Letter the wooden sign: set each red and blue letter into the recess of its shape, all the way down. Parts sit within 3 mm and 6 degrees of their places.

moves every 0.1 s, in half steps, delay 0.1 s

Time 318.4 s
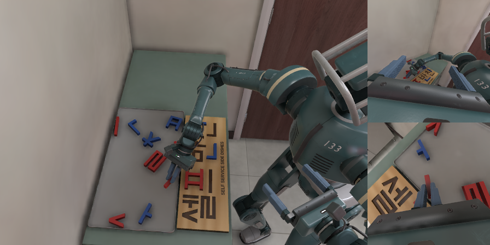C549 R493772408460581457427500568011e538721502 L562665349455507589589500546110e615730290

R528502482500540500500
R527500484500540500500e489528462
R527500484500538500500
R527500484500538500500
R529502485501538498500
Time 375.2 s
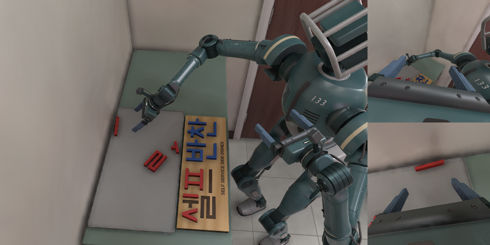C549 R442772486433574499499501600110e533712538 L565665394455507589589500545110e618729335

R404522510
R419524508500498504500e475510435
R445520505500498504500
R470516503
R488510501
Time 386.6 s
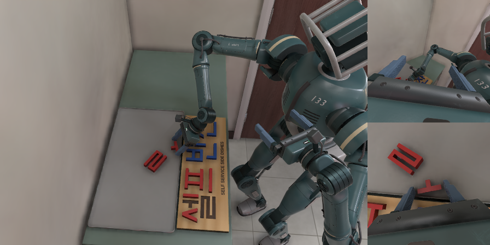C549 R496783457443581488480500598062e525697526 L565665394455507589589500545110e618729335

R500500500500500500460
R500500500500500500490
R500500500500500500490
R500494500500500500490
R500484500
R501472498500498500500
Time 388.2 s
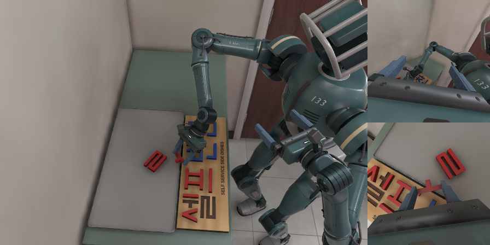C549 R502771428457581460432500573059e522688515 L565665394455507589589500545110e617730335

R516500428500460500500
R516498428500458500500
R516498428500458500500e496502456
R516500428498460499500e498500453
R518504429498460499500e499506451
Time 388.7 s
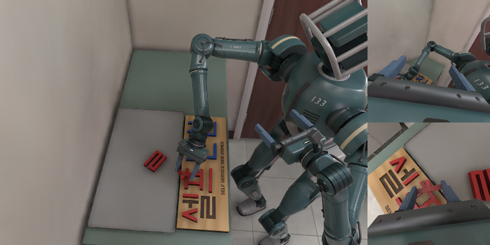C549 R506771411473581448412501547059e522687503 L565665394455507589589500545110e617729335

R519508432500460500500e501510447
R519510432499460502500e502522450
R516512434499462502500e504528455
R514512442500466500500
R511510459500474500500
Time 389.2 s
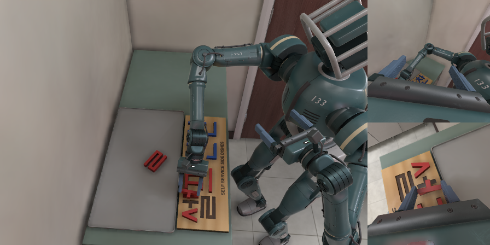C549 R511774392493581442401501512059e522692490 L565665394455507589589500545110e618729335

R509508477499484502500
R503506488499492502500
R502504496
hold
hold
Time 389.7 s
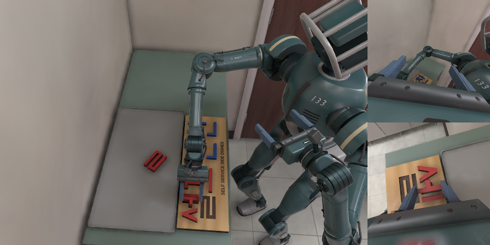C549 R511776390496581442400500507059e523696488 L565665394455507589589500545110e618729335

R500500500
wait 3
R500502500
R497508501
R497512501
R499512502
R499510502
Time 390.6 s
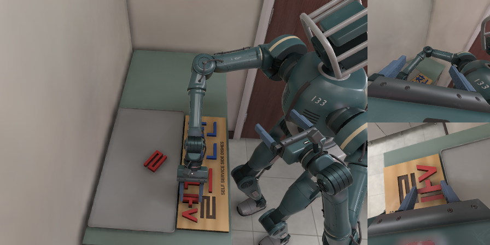C549 R511778390496581442400500507059e523697488 L565665394455507589589500545110e618729335

R499512502
R499512502
R500512500
R500510500
R500508500
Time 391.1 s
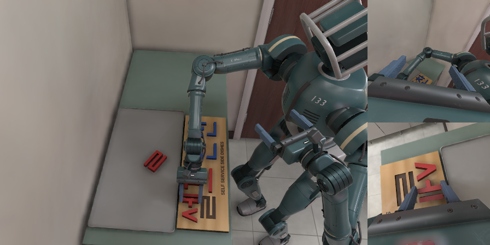C549 R511780390496581442400500507059e523699487 L565665394455507589589500545110e618729335

R500506500
hold
hold
R500502500500500500510
R500502500500500500506
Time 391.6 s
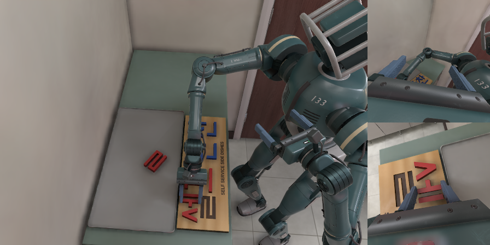C549 R511781391496581442400500507068e523700487 L565665394455507589589500545110e618729335

hold
hold
R500496500
R500488500
R498476504500502500500
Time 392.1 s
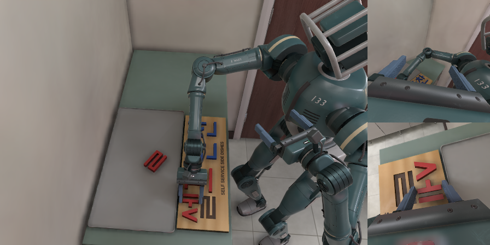C549 R511780391496581441400500507065e523699487 L565665394455507589589500545110e618729335

R495464506
R483460521498506499500
R465464545496516500500
R445472569493524501503e494462564
R434484584493528501500
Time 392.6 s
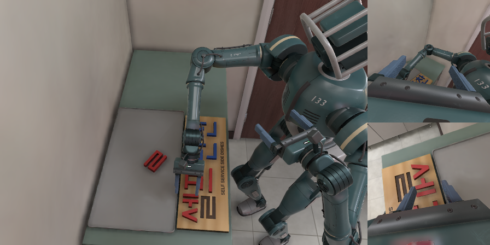C549 R502771402488579440402500520068e521691497 L565665394455507589589500545110e618729335

R428494590493530501500
R429504593493530501500
R428510594492532503500
R428516594494532504500
R431520589494530504500e513524561
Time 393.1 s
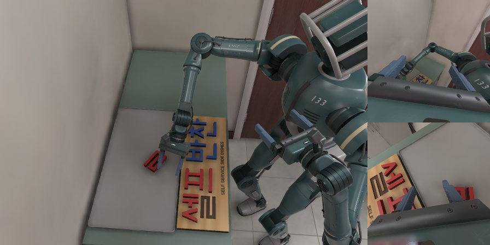C549 R485772424471575440410500544068e523692517 L565665394455507589589500545110e618729335

R438522579494526504500
R450520563496520503500
R469514538497514501500
R485508517
R497506507
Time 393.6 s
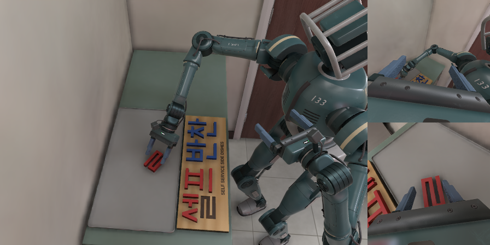C549 R475777437460572443418501558068e525697526 L565665394455507589589500545110e618729335

hold
R500500500
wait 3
R500504500
R500510500
R499516502500502500500
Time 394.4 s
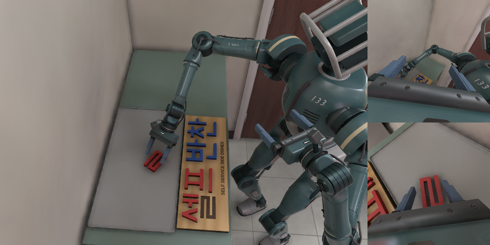C549 R475778438460572443418501558068e525698526 L565665394455507589589500545110e618729335

R499518502
R499518502
R500514500
R500510500
R500506500
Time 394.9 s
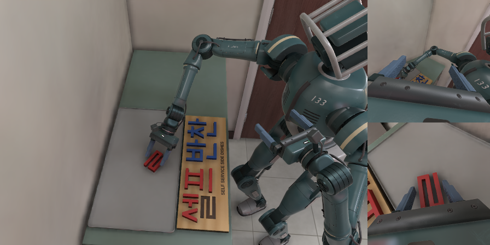C549 R474782438460572444419500558068e525701525 L565665394455507589589500545110e618729335

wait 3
R500500500500500500460
R500500500500500500460
R500500500500500500460
hold
hold
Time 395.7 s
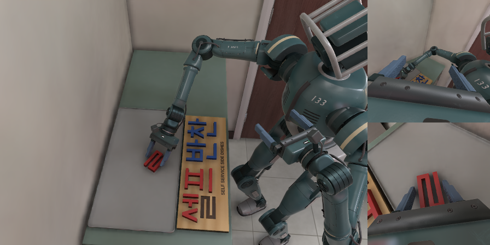C549 R474782438460572444419501558056e525702525 L565665394455507589589500545110e618729335

R500500500500500500460
R500500500500500500490
R500500500500500500490
R500494500500500500490
R500486500
R503472499
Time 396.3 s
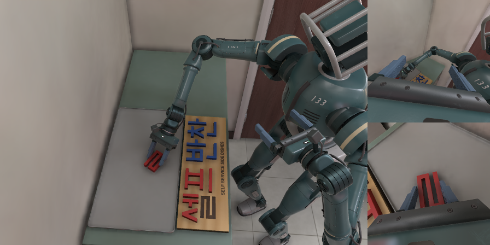C549 R474781438460572444419501558055e525701525 L565665394455507589589500545110e618729335

R507462494500498500500e498470504
R521458479500492500500e495468496
R540462457500486500500e494476488
R559472442500482500500e494488480
R568486431500480500500e492498474
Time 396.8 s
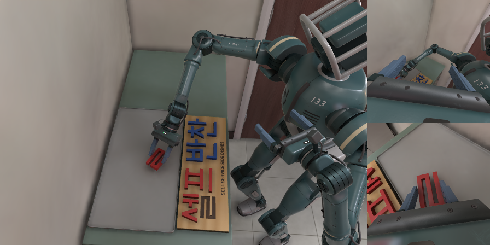C549 R480772432464572441415500553055e524695524 L565665394455507589589500545110e617729335

R573496426500478500500e490506464
R575504425500478500500e490512455
R574496424499478502500e491506454
R577500426500478500500e491504445
R576504428500478500500e493506441
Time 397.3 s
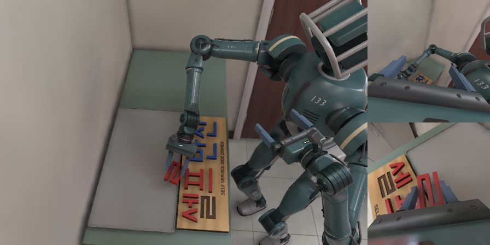C549 R500771413475572435406500535055e522697513 L565665394455507589589500545110e618730335

R575502427500476500500
R575506427500476500500
R575512427500478500500
R568514432498480499500e503512437
R559512442498482499500e505504438
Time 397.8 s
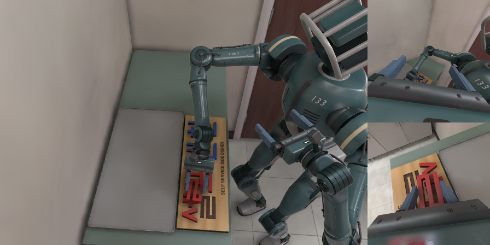C549 R521774392491572431401500514055e522699496 L565665394455507589589500545110e618730335

R545510457500486500500
R528508474500492500500
R510506489
R504504497
R500502500
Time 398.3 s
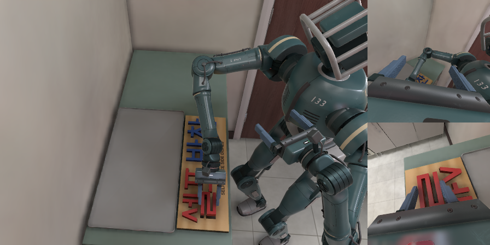C549 R528776385495572431400500507055e523700489 L565665394455507589589500545110e617730335

hold
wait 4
R500502500
R501506498
R499510497
R499510497
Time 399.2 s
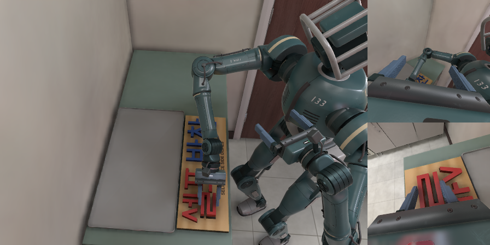C549 R528777385495572431400500507055e523701489 L565665394455507589589500545110e617730335

R499510497
R501512498
R500512500
R500510500
R500510500
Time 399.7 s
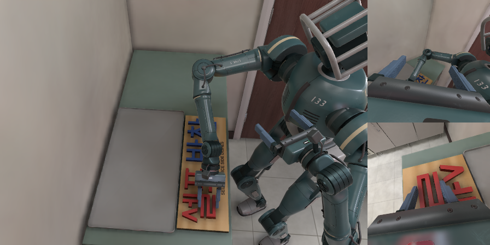C549 R528779385495572430400500507055e523703488 L565665394455507589589500545110e617730335

R500512500
hold
hold
R499504502502500501510
R499504502502500501506
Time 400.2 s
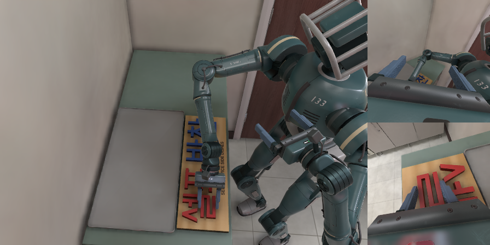C549 R528780384495572430400500507055e523704488 L565665394455507589589500545110e617730335

hold
hold
R500494500
R500484500
R503468504
R508450511e494458513
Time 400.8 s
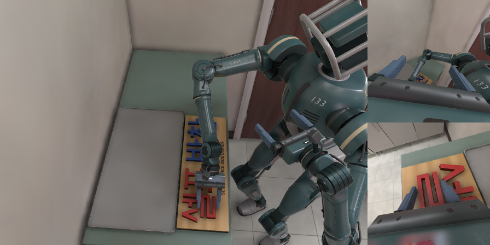C549 R528779385495572431400500507061e523702489 L565665394455507589589500545110e617730335

R514434522e492448525
R519426534e492450540
R525426541501500498509
R527428542
R525440536
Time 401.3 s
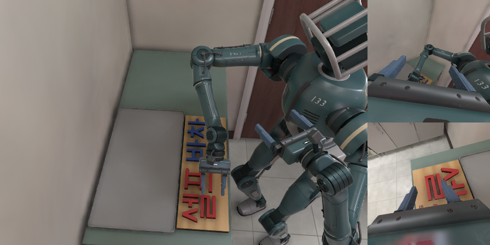C549 R532761392495572431400500507068e521690499 L565665394455507589589500545110e617730335

R520460527
R510480516
R504492506
hold
hold
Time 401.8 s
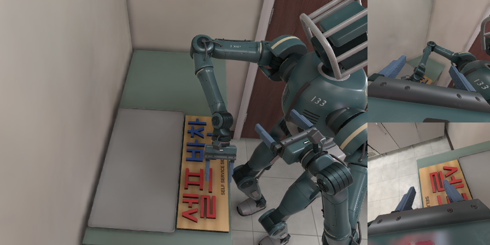C549 R536753397495572431400501507070e522687503 L565665394455507589589500545110e617730335

hold
hold
hold
hold
hold
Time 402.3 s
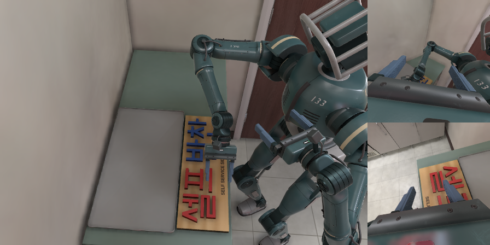C549 R536753397495572431400501507070e522687503 L565665394455507589589500545110e617730335

hold
hold
hold
hold
hold
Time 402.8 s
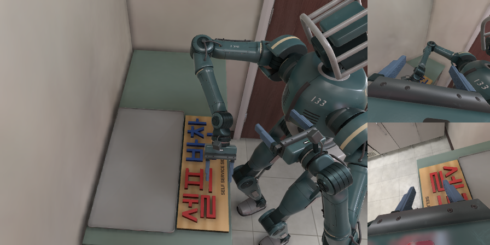C549 R535753397495572431400501507070e522687503 L565665394455507589589500545110e617730335

done
